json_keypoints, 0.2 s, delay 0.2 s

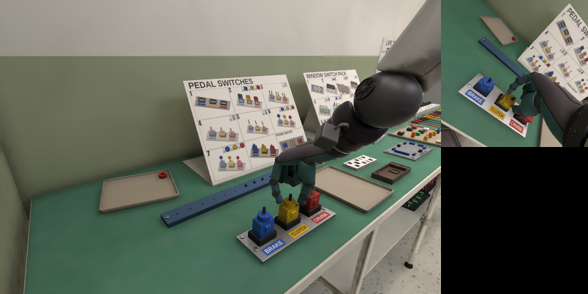R 361 -218 67, 0 1 -100, 96 -28 0, 7, tips 0 32 124, 30 63 125, 6 45 70, -10 42 62, -21 41 56. Base. Camera 265 191 330, 50 -78 -36, -84 -54 0
{"arm": {"points": [361.3, -218.3, 186.7, 348.2, -213.8, 66.8, 373.7, -221.2, 66.7], "thumb": [0.4, 32.3, 124.3], "index": [29.6, 63.0, 125.3], "middle": [6.4, 44.8, 70.2], "ring": [-10.2, 41.5, 62.1], "little": [-21.3, 40.5, 56.2]}, "base": [0.0, 0.0, 0.000]}

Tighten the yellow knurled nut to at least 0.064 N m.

{"arm": {"points": [361.3, -218.3, 186.7, 351.4, -214.8, 66.8, 370.6, -220.3, 66.7], "thumb": [10.7, 42.3, 123.3], "index": [24.1, 52.1, 123.0], "middle": [6.3, 44.8, 70.2], "ring": [-10.3, 41.5, 62.2], "little": [-21.0, 40.6, 56.2]}}
